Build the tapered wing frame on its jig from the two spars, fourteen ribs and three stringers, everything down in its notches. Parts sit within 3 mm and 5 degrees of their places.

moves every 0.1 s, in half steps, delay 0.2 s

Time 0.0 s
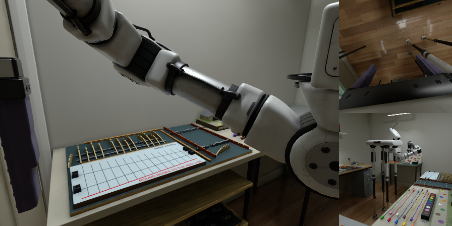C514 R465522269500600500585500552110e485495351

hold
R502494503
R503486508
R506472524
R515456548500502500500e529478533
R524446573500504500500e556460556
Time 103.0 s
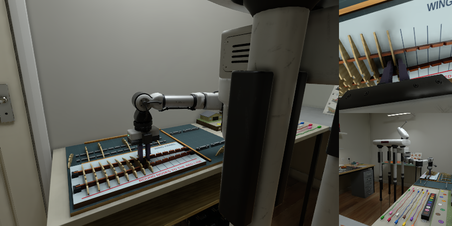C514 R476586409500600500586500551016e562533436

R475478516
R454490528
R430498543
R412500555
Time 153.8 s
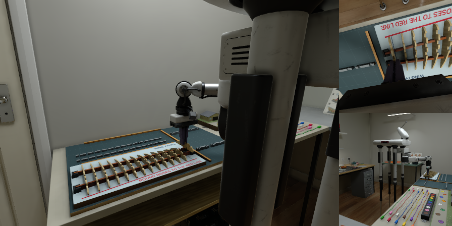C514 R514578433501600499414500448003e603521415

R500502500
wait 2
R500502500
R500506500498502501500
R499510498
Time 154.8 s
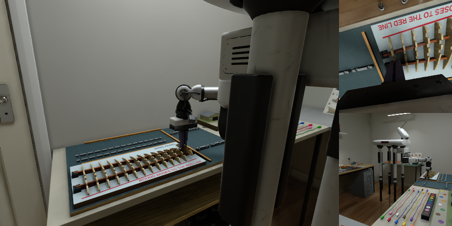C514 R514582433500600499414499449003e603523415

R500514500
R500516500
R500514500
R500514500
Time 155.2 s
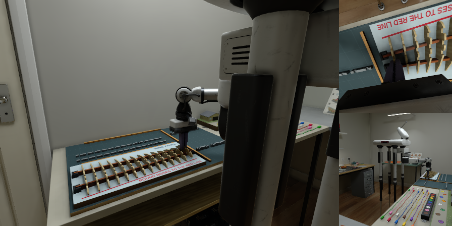C514 R514584433500600499414499449003e603524415

R500514500
R500516500
R500520500
hold
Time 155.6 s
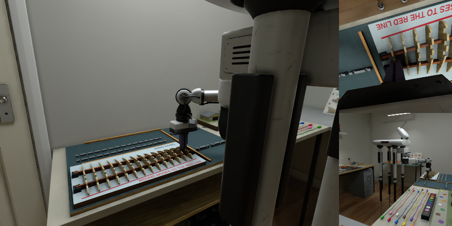C514 R514585433500600499414499449003e603525416

hold
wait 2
R500510500
R500506500500500500512
R500504500
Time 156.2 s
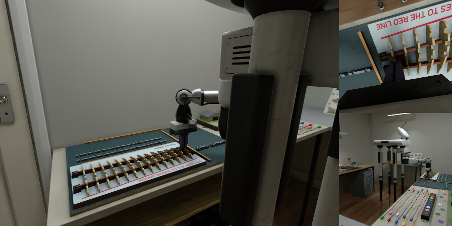C514 R514586433500600499414499449003e603525416

hold
hold
hold
hold
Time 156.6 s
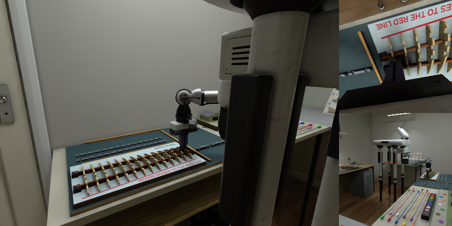C514 R514586433500600499414500449004e603525415

R503500501
R503492501
R501480502
R494464506499496498500
R485454510501490497500
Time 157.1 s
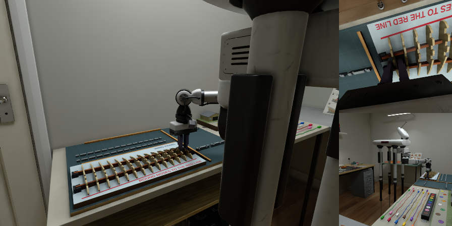C514 R514586433500600499414499449015e603525415

R464458521500480493500
R446466535501468490535
R426480548503458486500
R414492559503450483500
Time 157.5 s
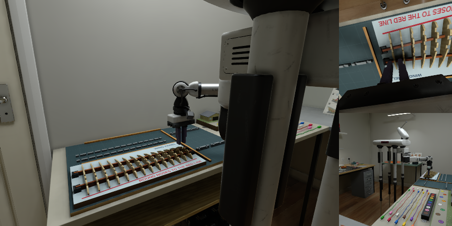C514 R511577435502600499418501442015e598519419

R407498563505446482500
R406500564509446485500e383492541
R407500566512446485500e388496530
R405500567512446485500
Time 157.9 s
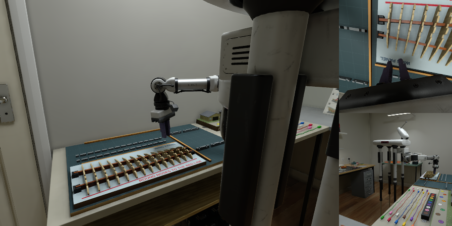C514 R493574447513599504444511418025e575515431

R405500567513446487500
R404498568514444488500
R404498568515444490500
R401498568516446492500
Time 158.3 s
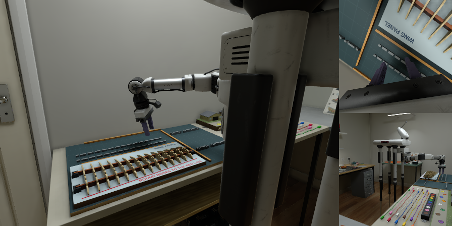C514 R473574461520596518482521404050e551513436

R401500568517446493500
R406500564517448493500
R421500554517456496500
R438500543513466498500
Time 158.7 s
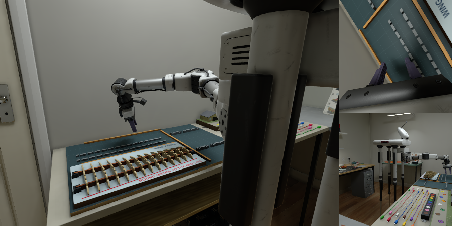C514 R452574475516592535523531408050e531513435

R461500528509478499500
R483500514504488499500
R494500506
hold
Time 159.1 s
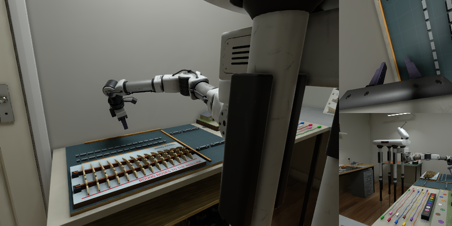C514 R438573484508588546546538420050e521514433

hold
hold
R501508509502502496470
R502516518506504491500
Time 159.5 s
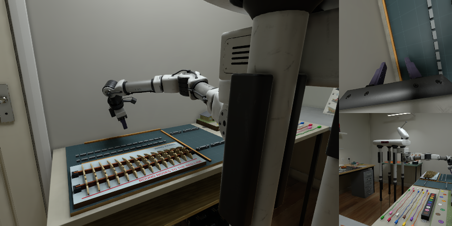C514 R437573485507588547548538421050e520514433

R503526527510508486500
R506536534513510480500
R504546536513510480500
R503550529511508483500
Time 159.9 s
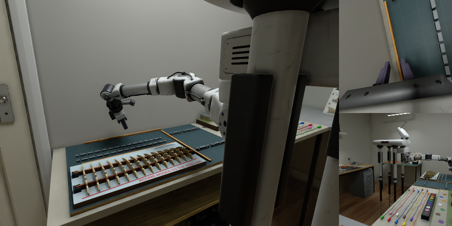C514 R438578489516585551547539421022e516516432

R502548518507506488500
R503544508
R501532502
R500520500
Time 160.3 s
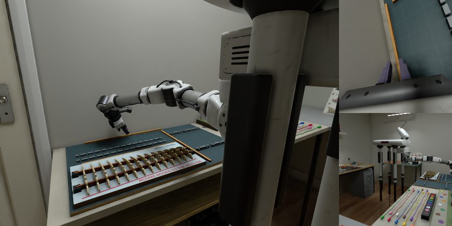C514 R438588494528579555547538421020e505523429

hold
R498512501
hold
R498512501498500501480
hold
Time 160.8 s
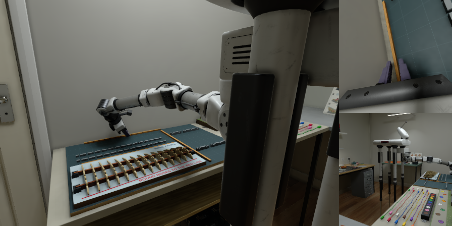C514 R439590495528579555547539421020e504526428

hold
hold
hold
hold
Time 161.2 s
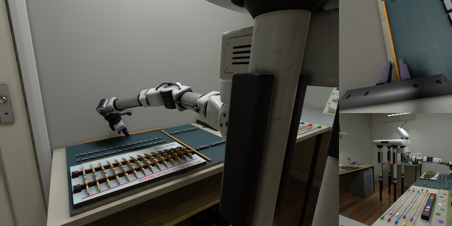C514 R439591494528579554547538420017e504526428

hold
R500498500
R502488499
R506468491500508500500
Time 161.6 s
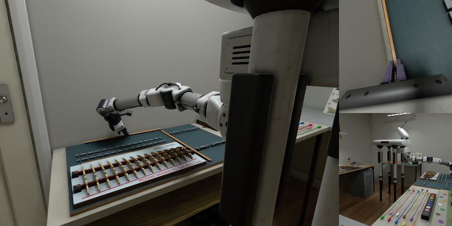C514 R438591494528579555547538421007e504526428

R513450477500522500500
R526446452497544499500
R538454427494564499500
R548468406494580499500
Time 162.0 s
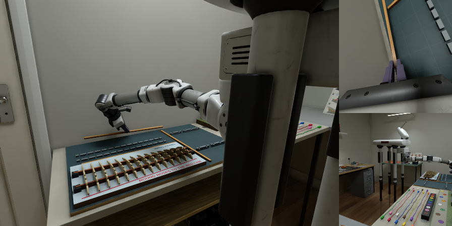C514 R441584491534579551538538416007e504522428

R553480391494590499500e489472490
R556492384493596500500e500452493
R553496384494598502500e514448500
R550502383492600503500e543466515
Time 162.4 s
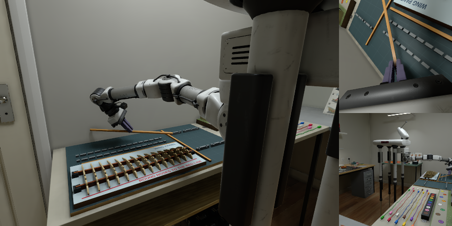C514 R451577470556581521484535408007e502518427

R547502383493600504500e574476528
R544502385493600504500
R541500384494600506500
R538500387494600506500
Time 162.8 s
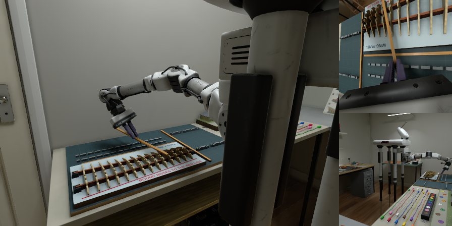C514 R461578446552582477426531440007e511509429

R535498389496598508500e646478514
R534498392497598507500
R533500394497598507500e656476486
R532500400500598507500e661492476
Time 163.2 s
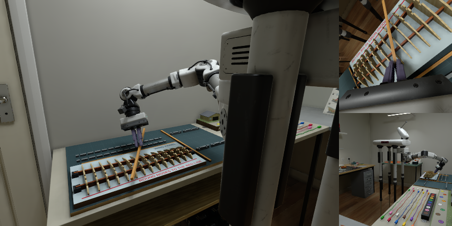C514 R469578422520583448403526504007e538504434

R532498407500594507500e652496462
R528498422500578507500e622488456
R521498441501560504500e589490461
R512498463499538503500e552494473
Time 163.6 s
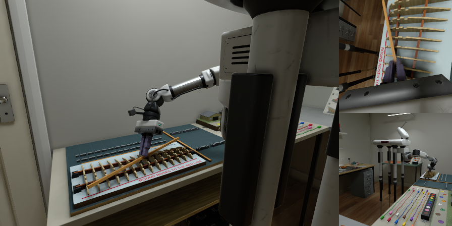C514 R476578402479584449427522565007e571500429

R505500482499520503500e523492485
R503500493e507492493
Re503498498
hold
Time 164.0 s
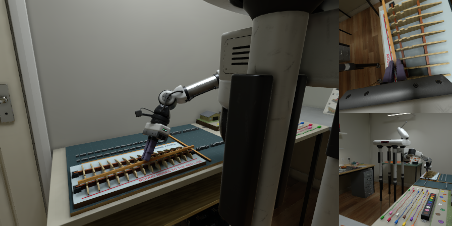C514 R478577395466583456445520581007e583498423

hold
R500502500504500502500
R499504498514500510500e515494490
R499504498520500516500e527502487
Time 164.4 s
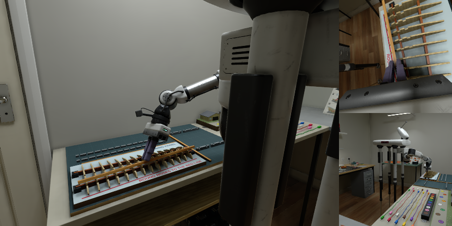C514 R478577395466583456445520581007e584498422

R499504498521502517500e531504485
R499506498516502513500
R500508500509500506500
R500510500
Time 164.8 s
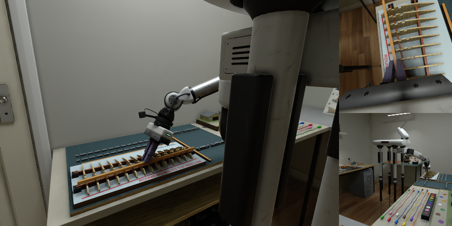C514 R478579395456584468444503583007e588498420

R500512500
R500512500
R500512500
R502512499
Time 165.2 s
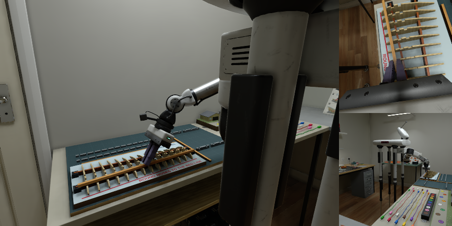C514 R478581395455584470444500583007e588497419

R502512499
R501510497
R501512497
hold
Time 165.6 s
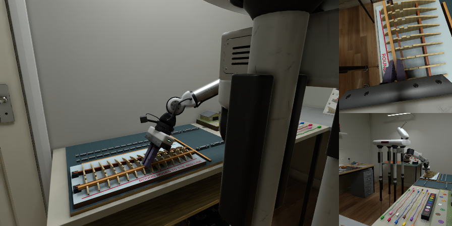C514 R478582395455584470444500583007e588497420

hold
R502506499
R502504499501500497510
R502502499501500497506
hold
R500502500
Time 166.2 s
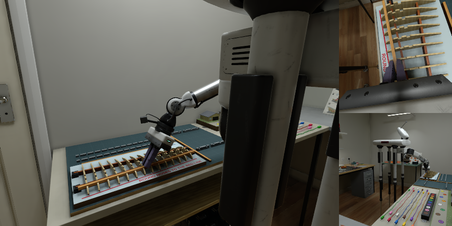C514 R478583395455584470444499583007e588497420

R500500500
R500490500
R499480503
R496466512
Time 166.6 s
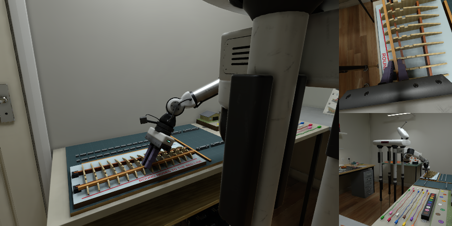C514 R478583394456585470444500583013e587497420

R491458527502502496500
R483458554504502492500e494508509
R473464582507502488537e480528525
R465480607508502487500
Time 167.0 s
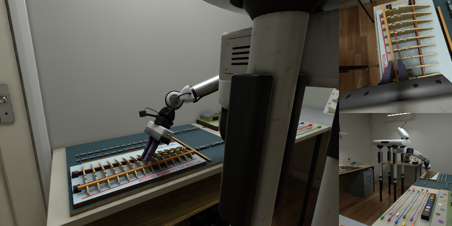C514 R478576397456585471445500583013e588495419

R463494618509504485500
R461500623509504485500
R464502620511504483500
R469502602510504486500
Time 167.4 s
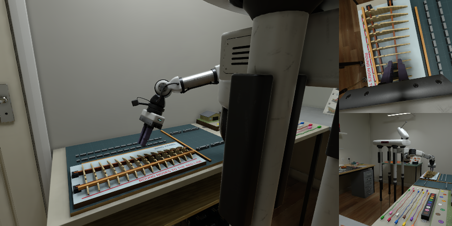C514 R471571418464590477446501584013e580498424

R475500579508502490500
R485502550506502494500
R493502526
hold
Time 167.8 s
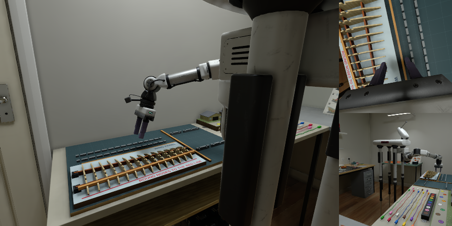C514 R464571440473595482448501585050e566498429

hold
R500500500
hold
R500502500500500500464
R496508498498500504500
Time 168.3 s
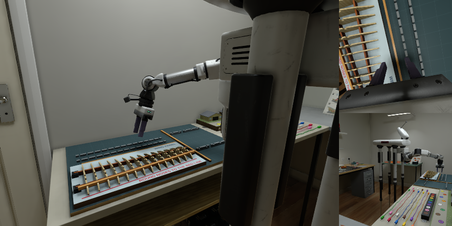C514 R463572443474595484449500586050e564498430

R489516495495500511500e513532508
R485528491489500517500
R482540488485500522500
R482548488487500523500
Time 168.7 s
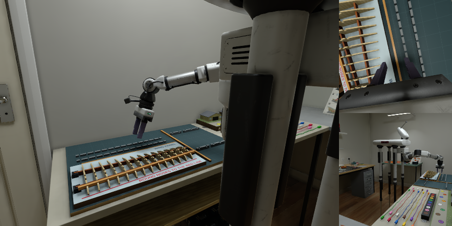C514 R462574443469593481448500586041e566500431

R483552489489500519500
R489552495493500512500
R496548498
R500536500
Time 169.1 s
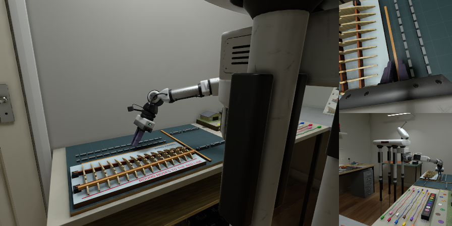C514 R458584440456586473448501586014e570514433

R500522500
R500510500
hold
R500500500
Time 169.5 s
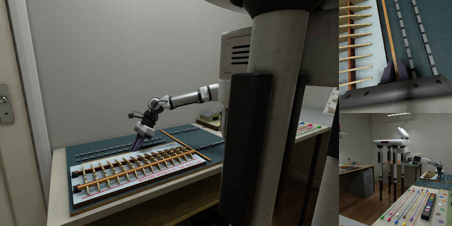C514 R458591440455585473448500586014e569519434

R500500500500500500486
hold
hold
hold
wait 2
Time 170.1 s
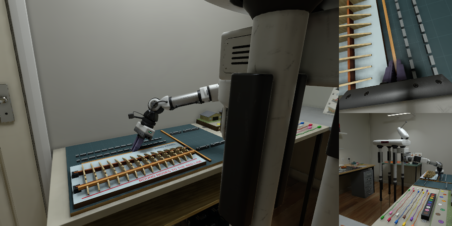C514 R458591440455585473448500586007e569519434

R500498500
R500490500
R500480500
R502466499
R504454492
R509452477
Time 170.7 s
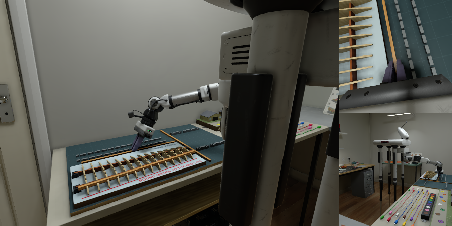C514 R458589440455585473448500586007e569518433

R516458456498498501500
R525472433498496501500e537478483
R534486413500496500500e542478480
R539494403500496500500
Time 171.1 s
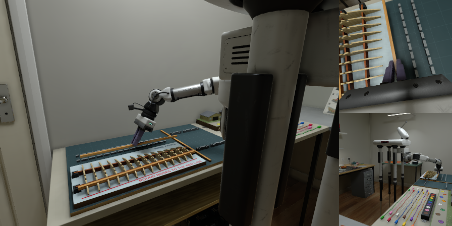C514 R460580435455585472448500586007e573512431

R541498402500494500500
R535502415
R525502433497496499500
R516502459
